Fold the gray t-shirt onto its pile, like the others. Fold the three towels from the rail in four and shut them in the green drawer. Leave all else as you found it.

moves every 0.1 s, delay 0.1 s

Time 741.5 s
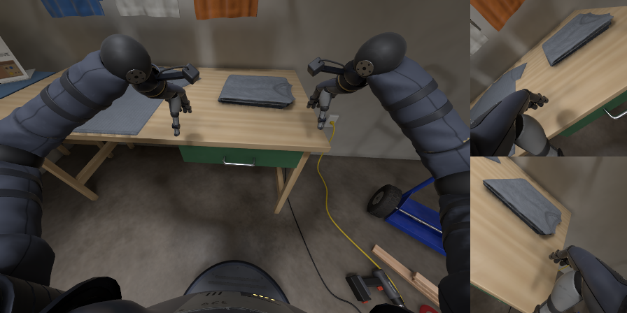C548 R563573358500600500508500600096t515488623i521606624m504606625r487607622l472604602e611566287 L457572350500600500492500400096t515512623i521394624m504394625r487393622l472396602e386557300 E504548

hold
R500499500 L500499500
R500496500e500496500 L500496500e500496500
R500491500e500491500 L500491500e500491500
R500487499e500487500 L500487499e500487500
R500484499e500484500 L500484499e500484500
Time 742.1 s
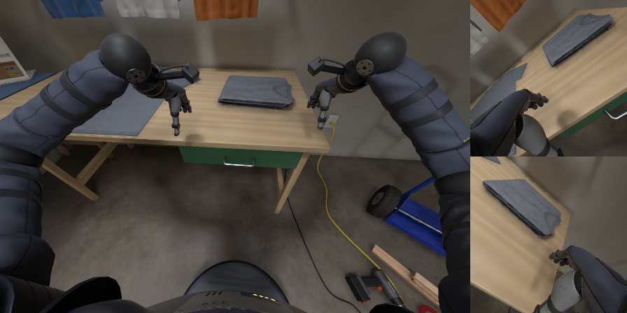C548 R563573358500600500508500600096t515488623i521606624m504606625r487607622l472604602e611566286 L457572350500600500492500400096t515512623i521394624m504394625r487393622l472396602e386557300 E504548

R500480500e500481500 L500480500e500481500
R500476500e499478501 L500477500e500478500
R500474500e499476501 L500474500e501476501
R500475500e500476501 L500475500e501477501
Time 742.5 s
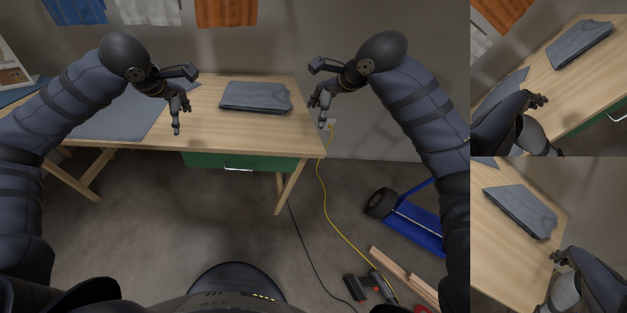C548 R563572358500600500508500600096t515488623i521606624m504606625r487607622l472604602e611566287 L457571350500600500492500400096t515512623i521394624m504394625r487393622l472396602e386557300 E504548

R500480500e500480500 L500480500e500481500
R500481500e500481500 L500481500e500481500
R500481500e500481500 L500480500e500480500
R500481499e500481500 L500481500e500481500
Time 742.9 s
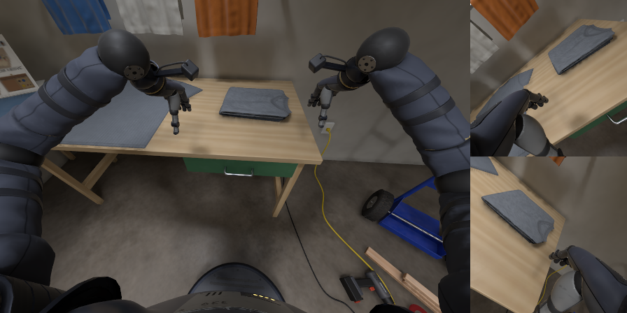C548 R563571359500600500508500600096t515488623i521606624m504606625r487607622l472604602e611565287 L457570350500600500492500400096t515512623i521394624m504394625r487393622l472396602e386556300 E504548

R500480499e500481500 L500481500e500481500
R500480500e500480500 L500481500e500481500
R500481500e500481500 L500481500e500481500
R500482500e500481500 L500481499e500481500
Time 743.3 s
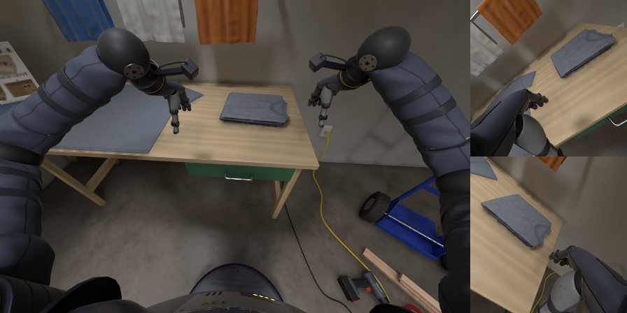C548 R563571358500600500508500600096t515488623i521606624m504606625r487607622l472604602e611565287 L457570351500600500492500400096t515512623i521394624m504394625r487393622l472396602e386556300 E504548

R500482500e500481500 L500481499e500481500
R500481500e500481500 L500481500e500481500
R500480500e500481500 L500481500e500481500
R500481500e500481500 L500481500e500481500
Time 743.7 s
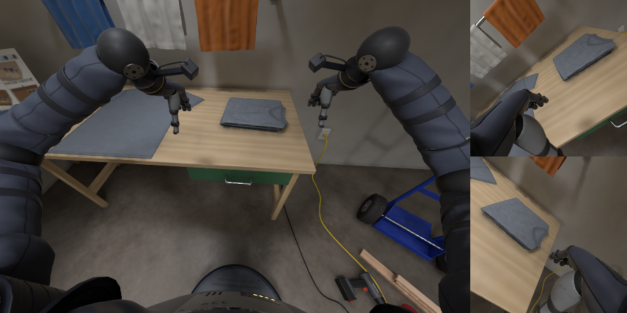C548 R563571359500600500508500600096t515488623i521606624m504606625r487607622l472604602e611565287 L457570350500600500492500400096t515512623i521394624m504394625r487393622l472396602e386556300 E504548

R500481500e500481500 L500481500e500481500
R500481499e500481500 L500481500e500481500
R500481499e500482500 L500481500e500481500
R500483500e500483499 L500483500e500483500
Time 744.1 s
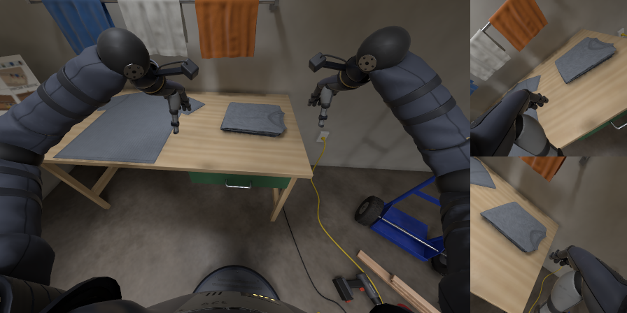C548 R563571358500600500508500600096t515488623i521606624m504606625r487607622l472604602e611565287 L457570350500600500492500400096t515512623i521394624m504394625r487393622l472396602e386556300 E504548

R500481500e500480500 L500480500e500481500
R500480500e500480500 L500480500e500480500
R500480500e500481500 L500480499e500480500
R500481500e500481500 L500481499e500481500
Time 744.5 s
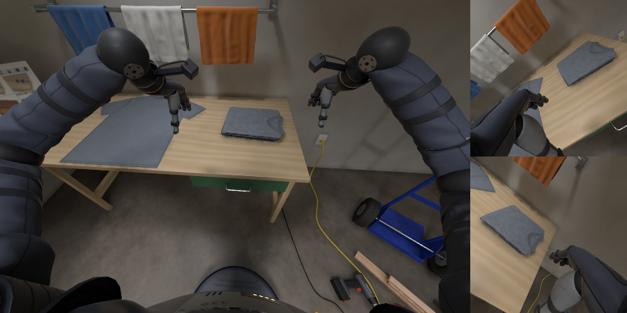C548 R563571358500600500508500600096t515488623i521606624m504606625r487607622l472604602e611565287 L457570351500600500492500400096t515512623i521394624m504394625r487393622l472396602e386556300 E504548

R500481500e500481500 L500481500e500481500
R500482500e500481500 L500482500e500482500
R500481500e500481500 L500482500e500481500
R500482499e500482500 L500482500e500482500
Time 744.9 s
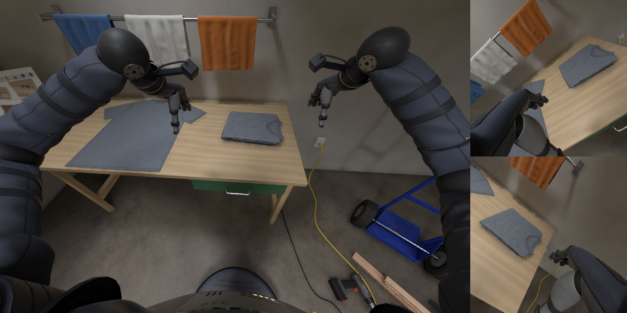C548 R563571359500600500508500600096t515488623i521606624m504606625r487607622l472604602e611565287 L457570350500600500492500400096t515512623i521394624m504394625r487393622l472396602e386556300 E504548

R500482499e500482500 L500482500e500482500
R500482500e500482500 L500482500e500482500
R500483500e500482500 L500483500e500482500
R500486500e500485499 L500485500e499484499
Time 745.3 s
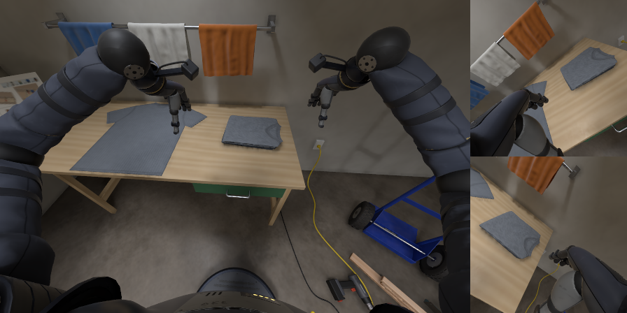C548 R563571358500600500508500600096t515488623i521606624m504606625r487607622l472604602e611565287 L457570351500600500492500400096t515512623i521394624m504394625r487393622l472396602e386556300 E504548

R500489500e501487498 L500489499e499487499
R500494500 L500494499e499492499
R500498500
hold
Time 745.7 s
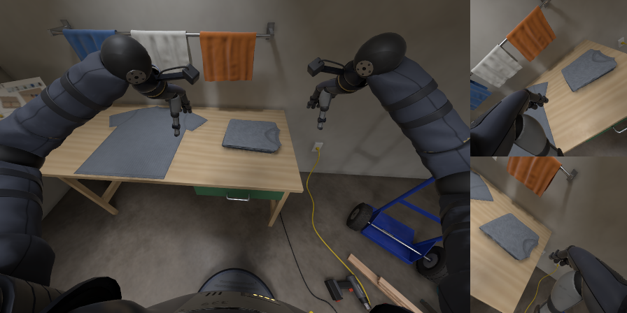C548 R563573359500600500508500600096t515488623i521606624m504606625r487607622l472604602e611566287 L457572350500600500492500400096t515512623i521394624m504394625r487393622l472396602e386557300 E504548

hold
hold
L500499500
R500499499 E504498
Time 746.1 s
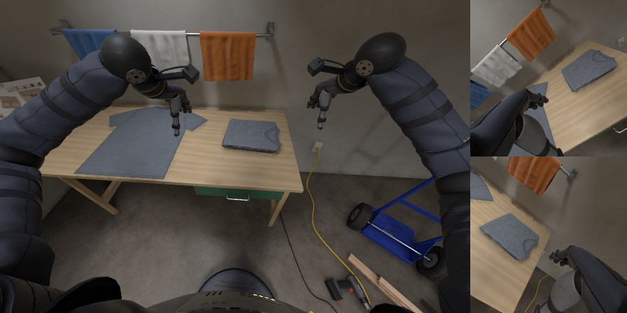C548 R563573359500600500508500600096t515488623i521606624m504606625r487607622l472604602e611566286 L457572350500600500492500400096t515512623i521394624m504394625r487393622l472396602e386557299 E504548

E524491
E552481
E574472
E578471
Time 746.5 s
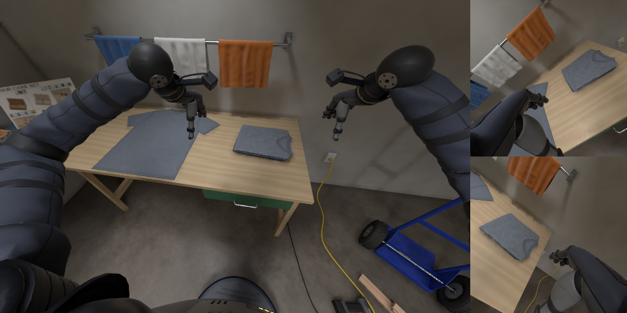C545 R579574348500600500520500598096t515488623i521606624m504606625r487607622l472604602e618567271 L472573354500600500480500402096t515512623i521394624m504394625r487393622l472396602e396558312 E511546

E559478
hold
hold
hold
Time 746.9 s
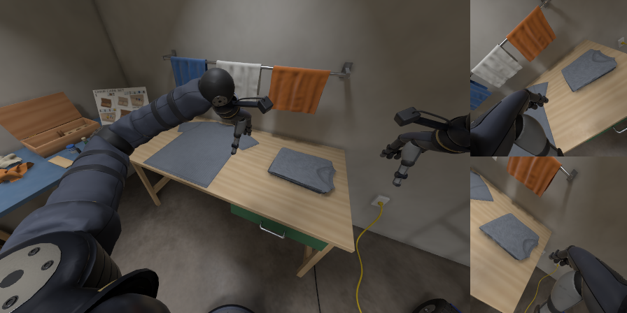C540 R605576324500600500543500590096t515488623i521606624m504606625r487607622l472604602e624569240 L503575355500600500457500410096t515512623i521394624m504394625r487393622l472396602e419560333 E525540

hold
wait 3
E488512
E465539
E436570
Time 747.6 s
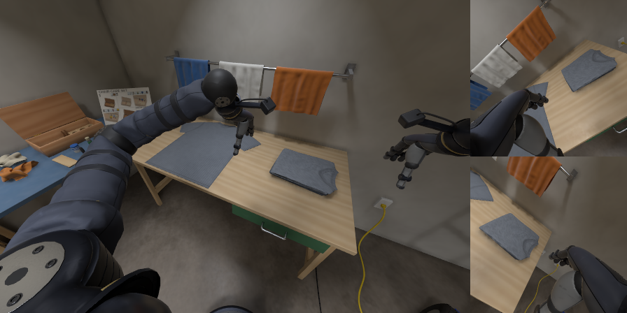C541 R605575325500600500543500590096t515488623i521606624m504606625r487607622l472604602e624569240 L503575355500600500457500410096t515512623i521394624m504394625r487393622l472396602e419560333 E525541

E417592
E415594
E433575
hold
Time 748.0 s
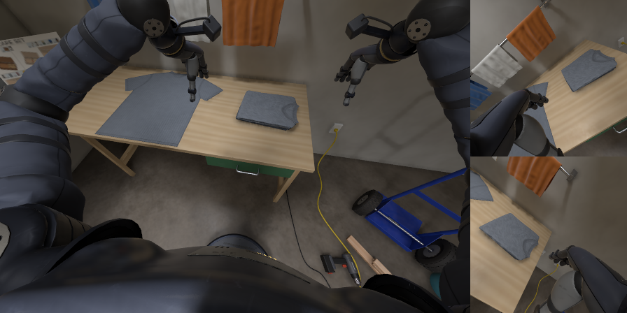C560 R571569357500600500514500599096t515488623i521606624m504606625r487607622l472604602e615562282 L465568356500600500486500401096t515512623i521394624m504394625r487393622l472396602e391553310 E508560

hold
hold
hold
hold
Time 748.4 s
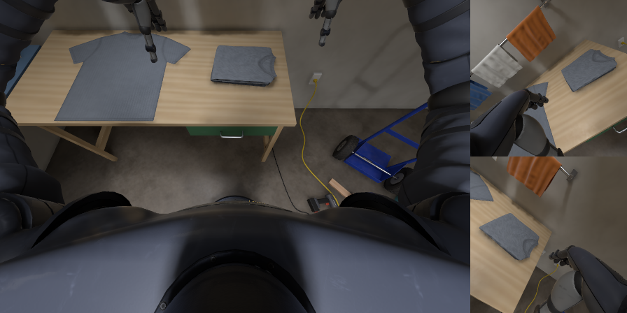C569 R554566368500600500501500600096t515488623i521606624m504606625r487607622l472604602e607559300 L448565353500600500499500400096t515512623i521394624m504394625r487393622l472396602e381551298 E500569

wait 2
E503493
E514472
E530441
E546407
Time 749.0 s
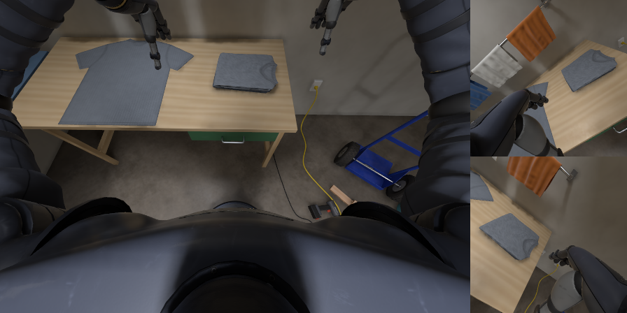C565 R558567366500600500504500600096t515488623i521606624m504606625r487607622l472604602e609560296 L452566353500600500496500400096t515512623i521394624m504394625r487393622l472396602e383551300 E502565

E559382
E565369
E564373
E555391
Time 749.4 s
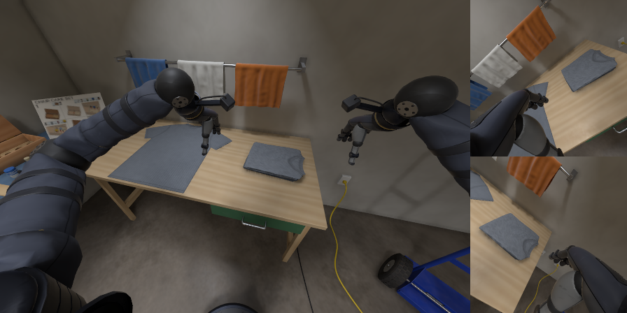C537 R588577340500600500528500596096t515488623i521606624m504606625r487607622l472604602e621570260 L482576354500600500472500404096t515512623i521394624m504394625r487393622l472396602e403562319 E516537

E539423
hold
hold
hold
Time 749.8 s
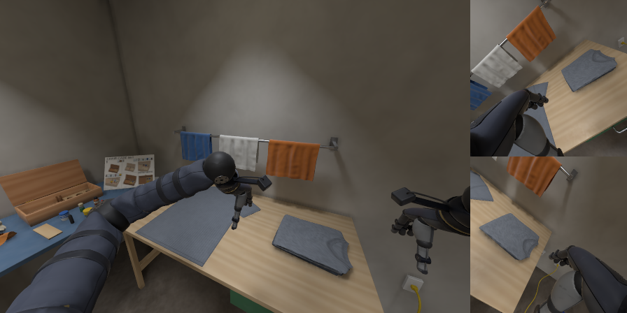C518 R605585323500600500543500590096t515488623i521606624m504606625r487607622l472604602e624578238 L503584353500600500457500410096t515512623i521394624m504394625r487393622l472396602e419570331 E525518

hold
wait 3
B500500501
B501500506
B503500514
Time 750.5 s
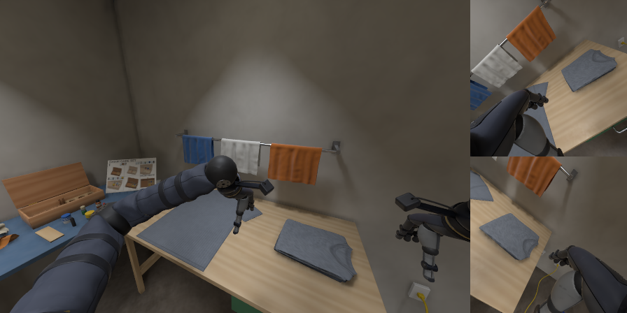C517 R605585322500600500544500590096t515488623i521606624m504606625r487607622l472604602e624578238 L504584353500600500456500410096t515512623i521394624m504394625r487393622l472396602e419570332 E526517

B505500523
R499500502 L498500501 B506500531
B507500538
R498500501 B509500545
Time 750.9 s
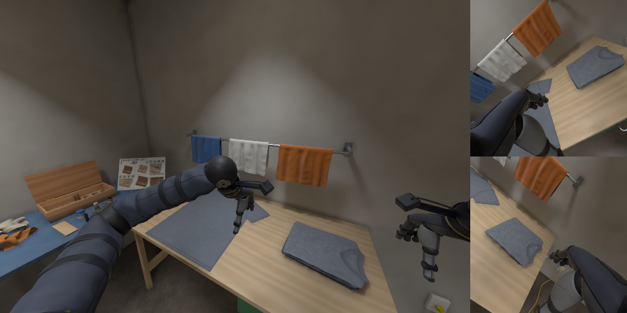C517 R605585322500600500544500590096t515488623i521606624m504606625r487607622l472604602e624578238 L503584353500600500456500410096t515512623i521394624m504394625r487393622l472396602e419570332 E526517

L499500500 B510500551
B512501558
B513501563
B514501567
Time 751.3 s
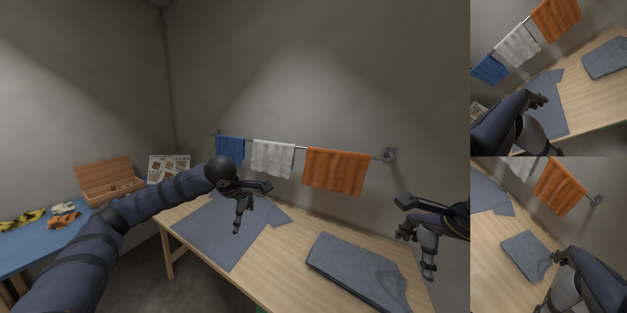C517 R605585323500600500544500590096t515488623i521606624m504606625r487607622l472604602e624579238 L503584353500600500456500410096t515512623i521394624m504394625r487393622l472396602e419570332 E526517

R499499501 B514501571
R499499500 B515501576
L498500499 B515501579
L498500500 B516501581
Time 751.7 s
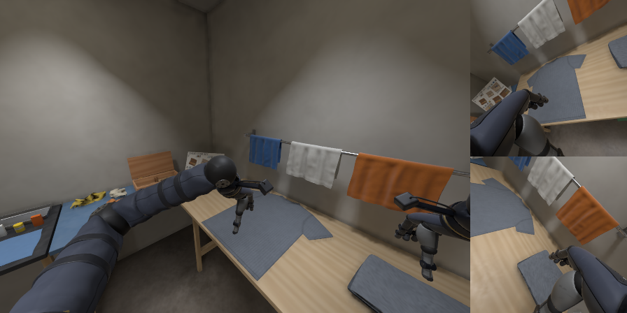C517 R605585323500600500544500590096t515488623i521606624m504606625r487607622l472604602e624578238 L503584353500600500456500410096t515512623i521394624m504394625r487393622l472396602e419570331 E526517

B517501582
B517501583
B516501583
R499499500 B516502582
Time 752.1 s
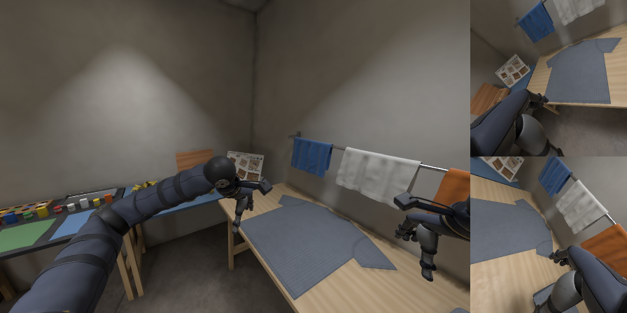C517 R605585323500600500544500590096t515488623i521606624m504606625r487607622l472604602e624578238 L503584353500600500456500410096t515512623i521394624m504394625r487393622l472396602e418570331 E526517

B516502580
B516501577
R500500499 B515501573
B514501570
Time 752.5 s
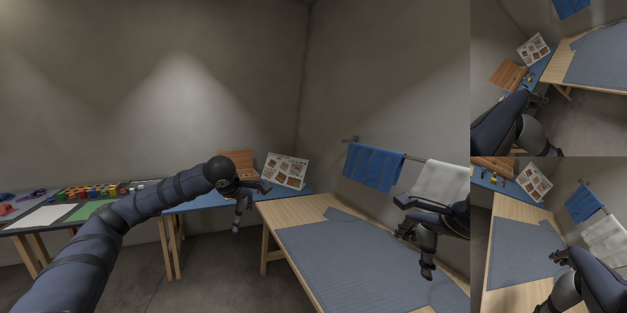C517 R605585323500600500543500590096t515488623i521606624m504606625r487607622l472604602e624578238 L503584353500600500456500410096t515512623i521394624m504394625r487393622l472396602e419570331 E526517

B513501566
B512501561
L500499499 B511501555
B510501548
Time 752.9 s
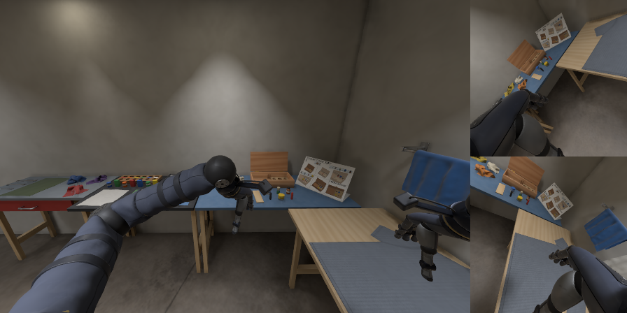C517 R605585323500600500544500590096t515488623i521606624m504606625r487607622l472604602e624578238 L503584353500600500456500410096t515512623i521394624m504394625r487393622l472396602e419570331 E526517

R501500499 B508501541
L501500499 B507501534
R501500498 B505501526
L501500499 B504501519
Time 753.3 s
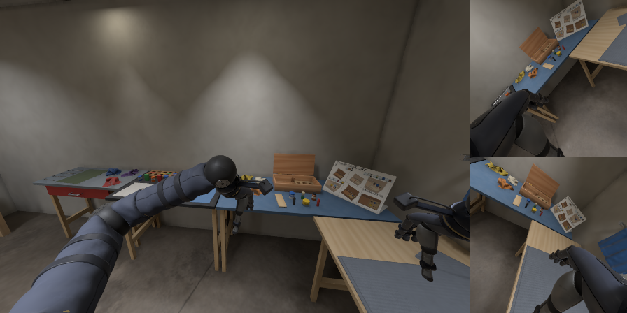C517 R605585323500600500544500590096t515488623i521606624m504606625r487607622l472604602e624578238 L503584353500600500456500410096t515512623i521394624m504394625r487393622l472396602e419570331 E526517

B502501511
R501499498 B502501504
L501499499 B505501500
B512501500
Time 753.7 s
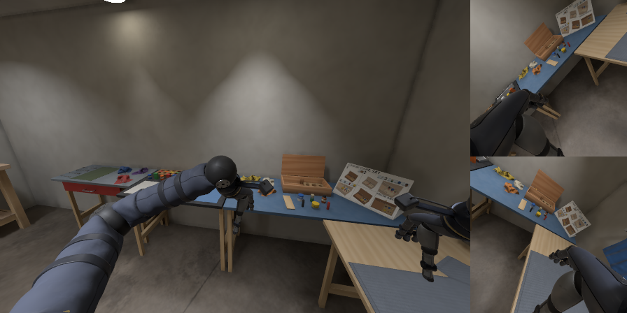C517 R605585322500600500544500590096t515488623i521606624m504606625r487607622l472604602e625578238 L504585353500600500456500410096t515512623i521394624m504394625r487393622l472396602e419570331 E526517

B520501499
L501502504 B528500497
B535500495
B541500497
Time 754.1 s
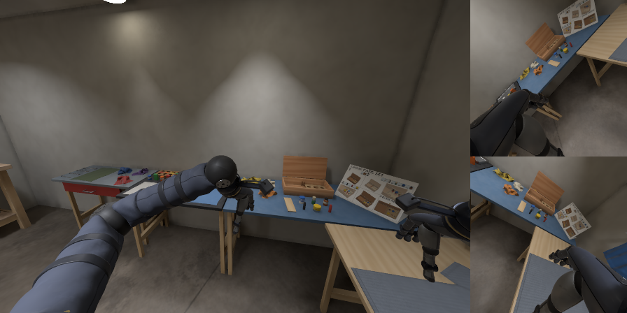C517 R606585322500600500544500590096t515488623i521606624m504606625r487607622l472604602e625579238 L504584353500600500457500410096t515512623i521394624m504394625r487393622l472396602e420570332 E526517

B547500498
B553500497
B558500498
B562500498
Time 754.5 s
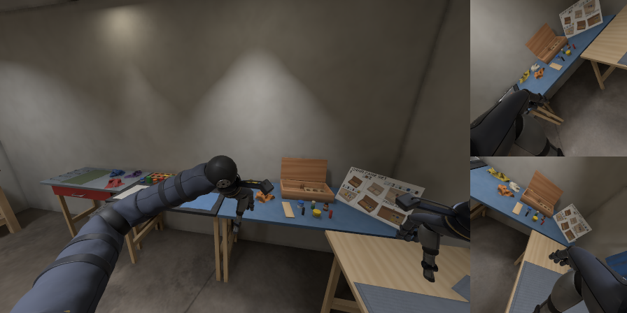C517 R605585322500600500544500590096t515488623i521606624m504606625r487607622l472604602e625578238 L504584353500600500456500410096t515512623i521394624m504394625r487393622l472396602e419570332 E526517

B565500498
B567499498
B568499499
B569499500
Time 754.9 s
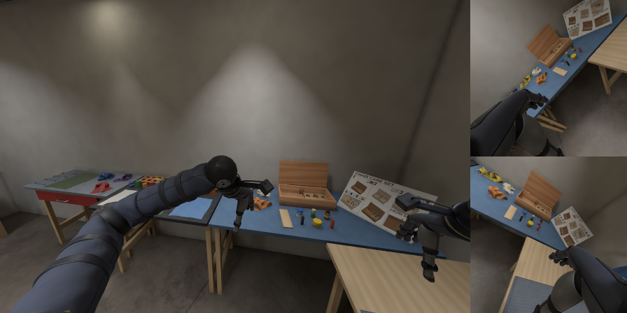C517 R605585322500600500544500590096t515488623i521606624m504606625r487607622l472604602e625578237 L504584353500600500456500410096t515512623i521394624m504394625r487393622l472396602e419570332 E526517

R500500500 B569500501
B568500501
B566500501
B563499500
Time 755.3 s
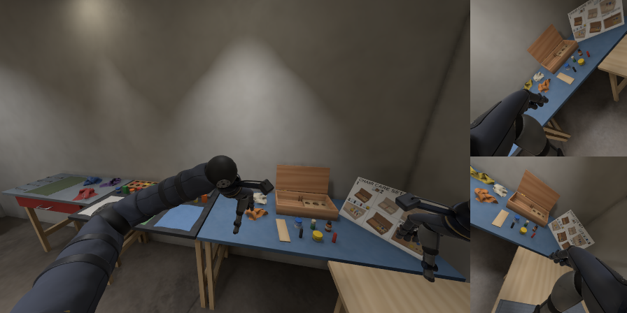C517 R605585322500600500544500590096t515488623i521606624m504606625r487607622l472604602e624578237 L504584353500600500456500410096t515512623i521394624m504394625r487393622l472396602e419570331 E526517

B559500501
B554500502
B549500501
B543500500
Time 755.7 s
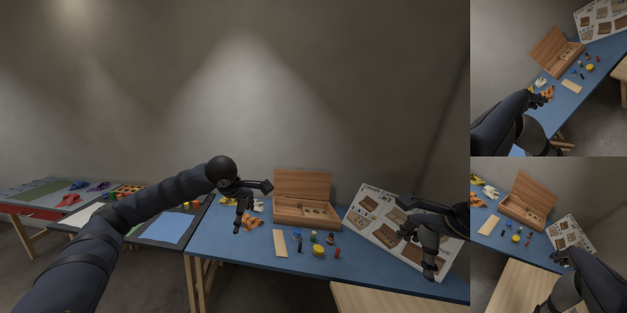C517 R605585322500600500544500590096t515488623i521606624m504606625r487607622l472604602e624578237 L504584353500600500456500410096t515512623i521394624m504394625r487393622l472396602e419570331 E526517

B537500501
B530500500
B522500500
B515500501
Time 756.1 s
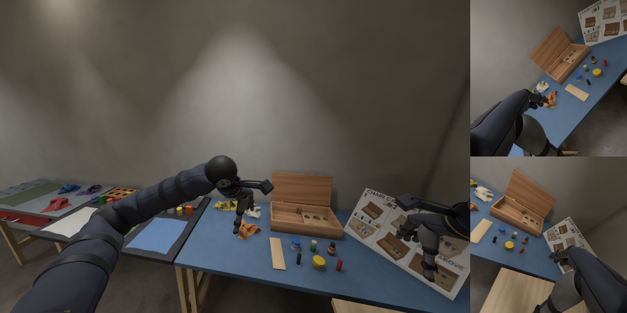C517 R605585322500600500544500590096t515488623i521606624m504606625r487607622l472604602e624578237 L504585353500600500456500410096t515512623i521394624m504394625r487393622l472396602e419570331 E526517

hold
B502500498
B501500492
B503500484
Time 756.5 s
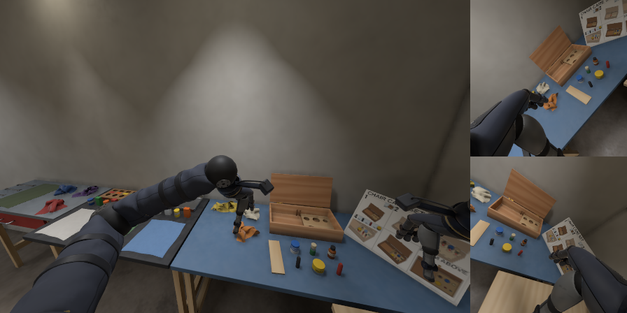C517 R605585322500600500544500590096t515488623i521606624m504606625r487607622l472604602e624578237 L504584353500600500456500410096t515512623i521394624m504394625r487393622l472396602e419570331 E526517

B505499476
R503501501 B507499468
B508499461
R501500499 L502500499 B509499454
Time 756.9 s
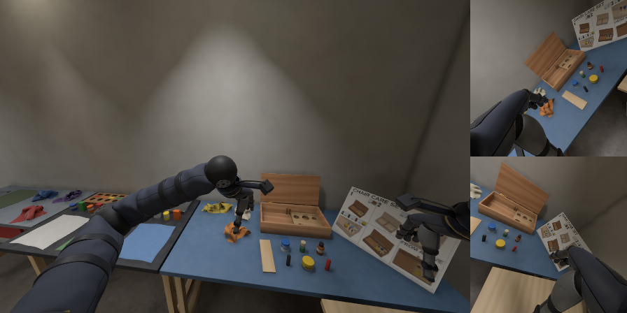C517 R606585322500600500544500590096t515488623i521606624m504606625r487607622l472604602e625578237 L504584353500600500456500410096t515512623i521394624m504394625r487393622l472396602e419570331 E526517

B510499448
B511499442
B512499436
R501501500 B514499431
